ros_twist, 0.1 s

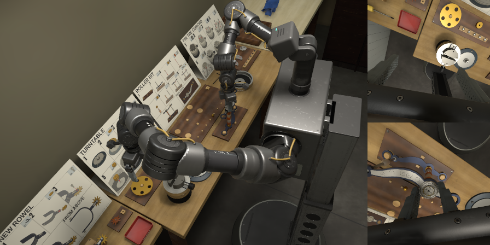R 373 -250 1024, 0 0 -100, -57 82 0, 35. L 549 315 1230, 0 0 -100, 0 -100 0, 110. Base. Camera 34 868 2261, 32 -58 -75, -93 -36 -12

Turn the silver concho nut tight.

right_twist: {linear: {x: 0.000, y: 0.000, z: 0.000}, angular: {x: 0.00, y: 0.00, z: 0.00}}
right_gripper: {position: 0.000}
left_twist: {linear: {x: 0.000, y: 0.000, z: 0.000}, angular: {x: 0.00, y: 0.00, z: 0.00}}
left_gripper: {position: 0.110}
cmd_vel: {linear: {x: 0.000, y: 0.000}, angular: {z: 0.00}}
